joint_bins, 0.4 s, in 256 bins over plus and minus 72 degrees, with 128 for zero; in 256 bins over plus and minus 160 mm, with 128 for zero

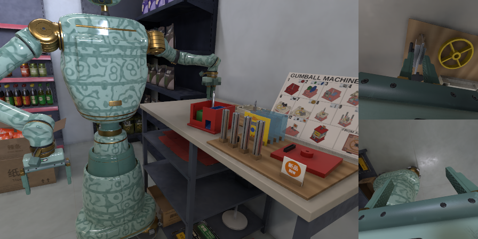R joints 33 54 -64 104 73 -84 73, 359 -293 706, 0 0 -100, 0 -100 0, 110. L joints 113 137 -111 118 109 -106 15, 136 582 910, 0 0 -100, 5 100 0, 20. Torso joints 327. Base. Camera 1113 -237 1143, -82 50 -29, 52 86 3

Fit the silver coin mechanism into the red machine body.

128 128 128 128 128 128 128 255 128 128 128 128 128 128 128 0 128 128 128 128
